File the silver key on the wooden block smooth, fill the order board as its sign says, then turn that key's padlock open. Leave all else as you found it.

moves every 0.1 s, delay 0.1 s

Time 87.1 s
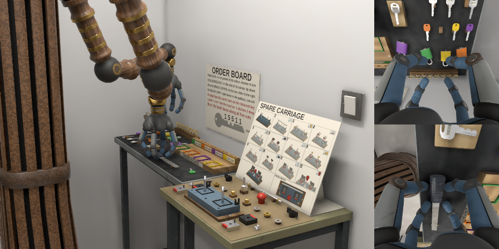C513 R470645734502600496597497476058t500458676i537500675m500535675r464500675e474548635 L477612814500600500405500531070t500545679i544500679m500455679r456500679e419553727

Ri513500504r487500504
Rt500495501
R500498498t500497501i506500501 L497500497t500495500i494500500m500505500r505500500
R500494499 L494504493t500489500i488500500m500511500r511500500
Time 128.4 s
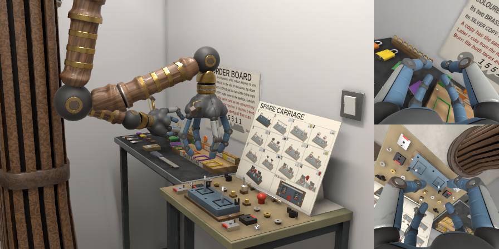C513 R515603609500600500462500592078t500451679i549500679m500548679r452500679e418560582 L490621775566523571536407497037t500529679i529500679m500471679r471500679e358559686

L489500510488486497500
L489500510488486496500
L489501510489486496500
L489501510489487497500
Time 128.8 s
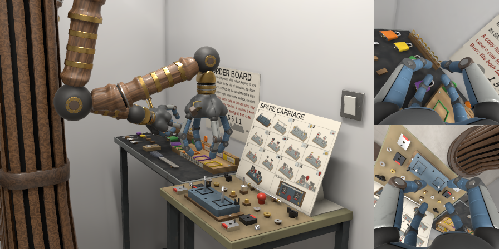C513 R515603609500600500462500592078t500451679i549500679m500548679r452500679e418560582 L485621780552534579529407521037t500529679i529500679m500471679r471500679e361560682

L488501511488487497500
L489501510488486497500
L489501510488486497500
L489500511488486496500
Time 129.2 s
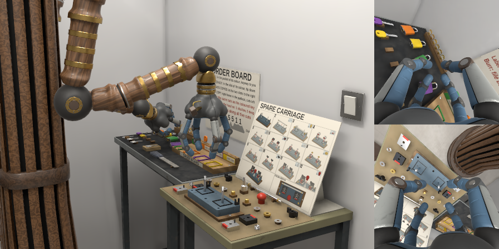C513 R515603609500600500462500592078t500451679i549500679m500548679r452500679e418560582 L480623784540544581519410540037t500529679i529500679m500471679r471500679e364560681

L489500511488486496500
L489500511488486497500
L489500511488487497500
L489500511489487497500
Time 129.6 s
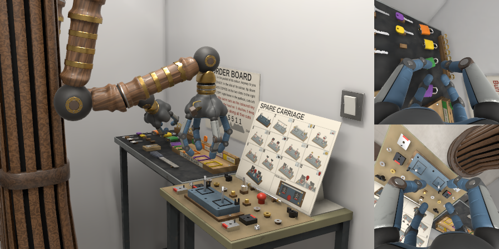C513 R515603609500600500462500592078t500451679i549500679m500548679r452500679e418560582 L475624789525558577502420560037t500529679i529500679m500471679r471500679e369561683

L488500511488486497500
L488500511488486497500
L488501512488486497500
L489500512488486496500
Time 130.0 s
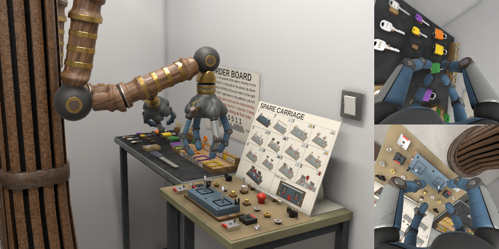C513 R515603609500600500462500592078t500451679i549500679m500548679r452500679e418560582 L470625793514569571487430570037t500529679i529500679m500471679r471500679e373562685

L489500512488486497500
L489500511488487497500
L488500511488487497500
L488500512488486496500
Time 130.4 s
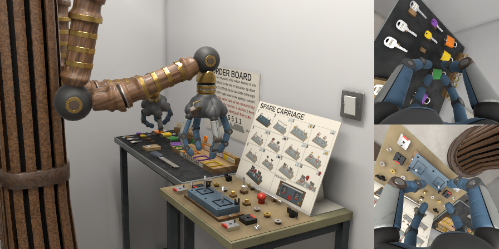C513 R515603609500600500462500592078t500451679i549500679m500548679r452500679e418560582 L464625799504581558466447577037t500529679i529500679m500471679r471500679e382563691

L488501512488486496500
L488501512488487497500
L488500512488487497500
L488500511488486497500
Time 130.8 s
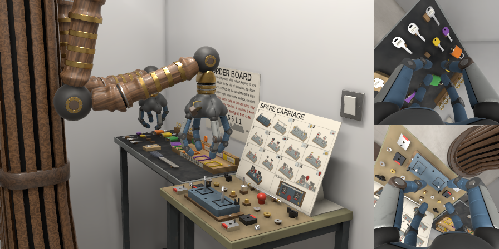C513 R515603609500600500462500592078t500451679i549500679m500548679r452500679e418560582 L459627804499591543447463576037t500529679i529500679m500471679r471500679e388563698

L488500512488486497500
L488501512488487496500
L488501512488487496500
L488501511488486497500
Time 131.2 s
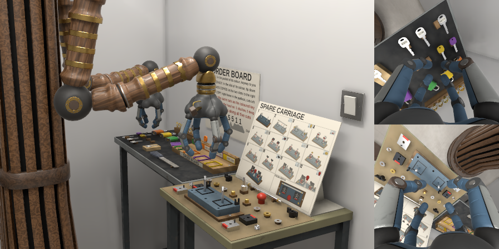C513 R515603609500600500462500592078t500451679i549500679m500548679r452500679e418560582 L454628808497597525430480569037t500529679i529500679m500471679r471500679e395562707

L488500512488486497500
L488500512489486496500
L487501512491485497500
L487501511493485498500
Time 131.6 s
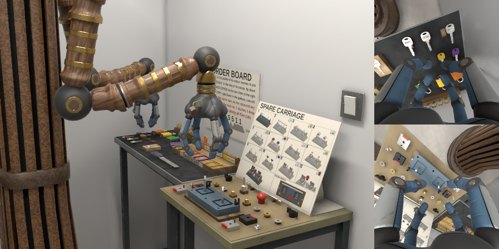C513 R515603609500600500462500592078t500451679i549500679m500548679r452500679e418560582 L449628813498600508416494554037t500529679i529500679m500471679r471500679e400560716

L487501510494485498500
L490500509495487498500
L493500506497491499500
L495499504499494500500
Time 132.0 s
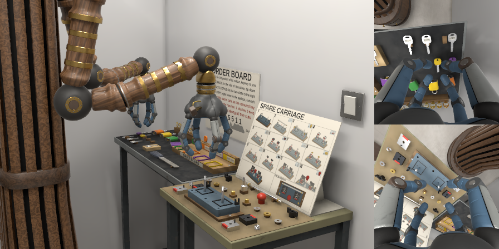C513 R514603609500600500462500592078t500451679i549500679m500548679r452500679e418560582 L445629817500600501407500537037t500529679i529500679m500471679r471500679e403559722

hold
hold
hold
hold
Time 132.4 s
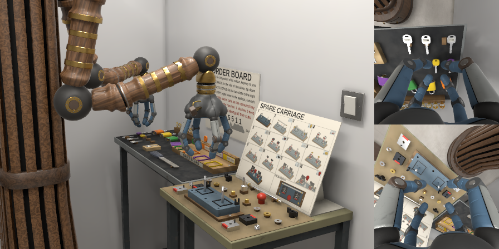C513 R514603609500600500462500592078t500451679i549500679m500548679r452500679e418560582 L444629818500600500406500534037t500529679i529500679m500471679r471500679e403559722

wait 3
L500499498
hold
hold
L499504499t500499500i499500500m500501500r501500500
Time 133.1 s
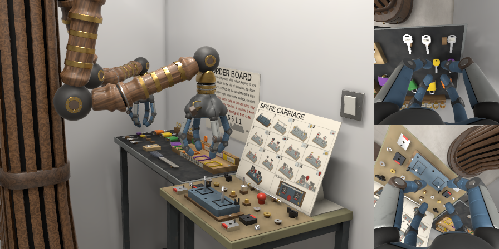C513 R514603609500600500462500592078t500451679i549500679m500548679r452500679e418560582 L445629818500600500406500535037t500529679i529500679m500471679r471500679e403559722

L500509499
L500516499
L500521499
L500520499
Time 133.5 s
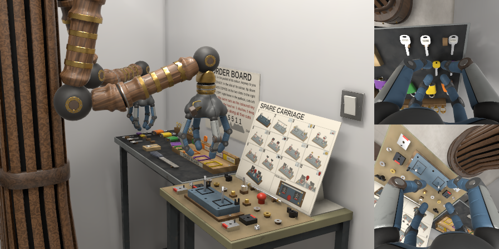C513 R514603609500600500462500592078t500451679i549500679m500548679r452500679e418560582 L445636818500600500406500535036t500528679i528500679m500472679r472500679e403558722

L500516499
L500510499
L500504499
L500500499
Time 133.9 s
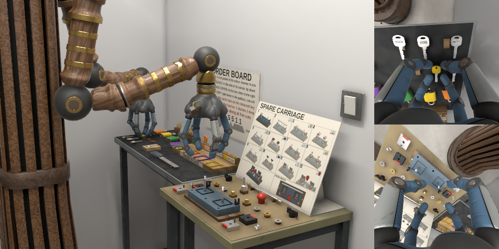C513 R514603609500600500462500592078t500451679i549500679m500548679r452500679e418560582 L445642818500600500406500535035t500528679i528500679m500472679r472500679e403558723

hold
Lt500497500i496500500m500502500r503500500
Lt500495500i494500500m500505500r505500500
Lr505500500
Lt500495500i494500500m500505500r506500500
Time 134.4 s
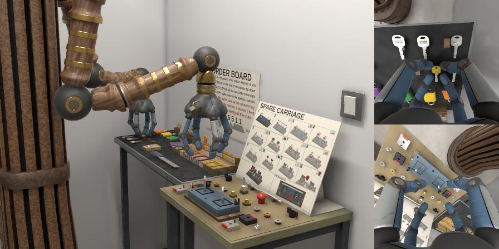C513 R514603609500600500462500592078t500451679i549500679m500548679r452500679e418560582 L445642818500600500406500535030t500524679i525500679m500475679r475500679e403558723

Lt500495500i494500500m500505500r506500500
Lt500495500i494500500m500505500r506500500
Lt500495500i493500499m500505500r506500499
Lt500499500i499500499m500505500r501500499
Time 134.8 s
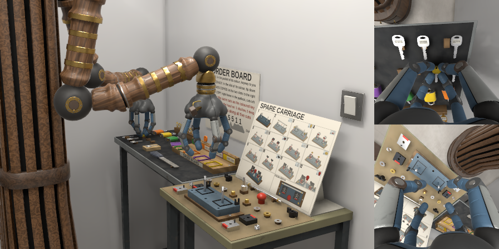C513 R514603609500600500462500592078t500451679i549500679m500548679r452500679e418560582 L445642818500600500406500535018t500518679i519500680m500481679r481500680e403558723

Lt500499499i496500498m500502499r503500498
Lt500494497i489500495m500509495r510500495
Lt500493497i488500495m500509495r511500496
Lt500494497i489500495m500509495r511500495
Lt500495497i488500493m500509495r512500494
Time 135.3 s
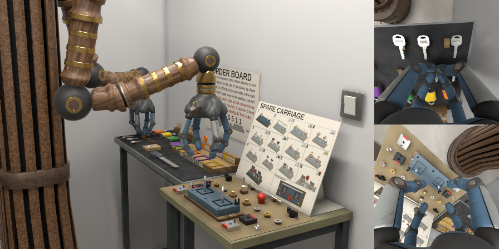C513 R514603609500600500462500592078t500451679i549500679m500548679r452500679e418560582 L445641818500600500406500535010t500514677i515500679m500484678r484500679e403558723

Lt500494497i487500493m500510494r513500493
Lt500494496i486500492m500512493r514500492
Lt500493496i484500491m500513493r515500491
L499498499t500492495i483500490m500514492r516500490
L499495498t500491495i482500490m500515491r518500490
L501490496500501500500t500490494i481499488m500516490r519500489
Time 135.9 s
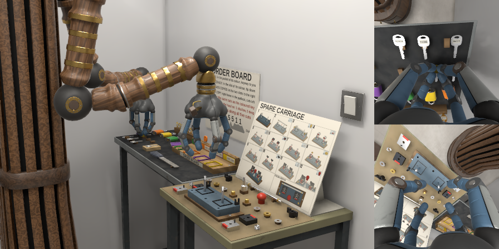C513 R514603609500600500462500592078t500451679i549500679m500548679r452500679e418560582 L445641818500600500406500535010t500514677i516501679m500485678r484500679e403558723

L504487493501504500500i480499488m500517490r520500488
L509488488503508501500t500489493i479499487m500518489r521500487
L513490482504511502500
L517492478505514502500
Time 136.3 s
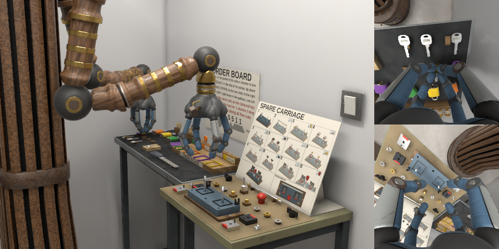C513 R514603609500600500462500592078t500451679i549500679m500548679r452500679e418560582 L448636814499600503409498542010t500514677i516501679m500485678r484500679e401560718

L519495475506516503500
L520496474508516504500
L520496475510515504500
L519496475511514504500
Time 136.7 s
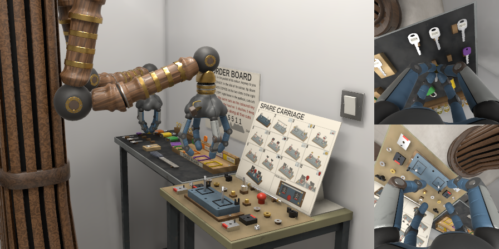C513 R515603609500600500462500592078t500451679i549500679m500548679r452500679e418560582 L456634804496599515422487561010t500514677i516501679m500485678r484500679e397562708

L518496476511514504500
L518496476511514504500
L519497475511514504500
L519497475512514504500
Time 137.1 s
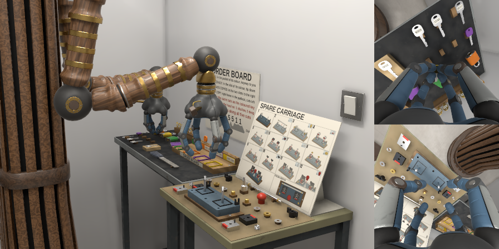C513 R514603609500600500462500592078t500451679i549500679m500548679r452500679e418560582 L465632794494595532438472573010t500514677i516501679m500485678r484500679e392563700

L518497476512514504500
L518497476512513504500
L517497476512513504500
L517497476512514504500
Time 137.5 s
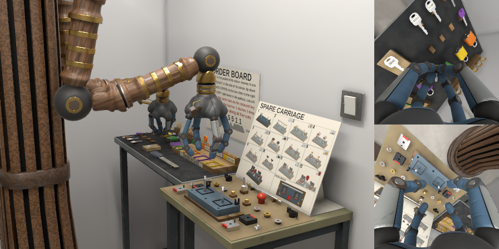C513 R515603609500600500462500592078t500451679i549500679m500548679r452500679e418560582 L472631786496588547454456577010t500514677i516501679m500485678r484500679e388563696

L518497476511514504500
L518497476511514504500
L517497477512514504500
L517498476512514504500
